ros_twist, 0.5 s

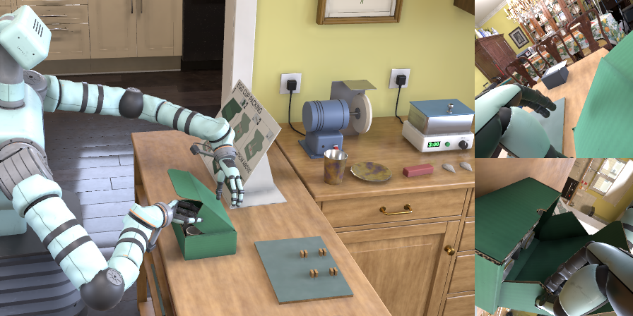R 479 -93 126, 94 -5 -35, 9 99 10, 0, tips 13 25 103, 17 34 102, 4 36 103. L 569 -49 142, -16 -34 -93, -30 91 -28, 72, tips 13 3 104, 18 -81 105, 3 -82 105. Base. Camera 110 -1597 1106, 26 85 -46, 96 -27 5

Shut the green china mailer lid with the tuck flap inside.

right_twist: {linear: {x: 0.001, y: 0.000, z: 0.001}, angular: {x: 0.00, y: 0.00, z: 0.01}}
right_gripper: {position: 0.000}
right_thumb: {thumb_x: -0.003, thumb_y: -0.021, thumb_z: 0.016}
right_index: {index_x: 0.002, index_y: 0.013, index_z: 0.013}
right_middle: {middle_x: -0.002, middle_y: 0.006, middle_z: 0.006}
left_twist: {linear: {x: -0.004, y: -0.008, z: -0.014}, angular: {x: 0.00, y: 0.00, z: 0.00}}
left_gripper: {position: 0.072}
left_thumb: {thumb_x: 0.000, thumb_y: 0.000, thumb_z: 0.000}
left_index: {index_x: 0.000, index_y: 0.000, index_z: 0.000}
left_middle: {middle_x: 0.000, middle_y: 0.000, middle_z: 0.000}
cmd_vel: {linear: {x: 0.000, y: 0.000}, angular: {z: 0.000}}
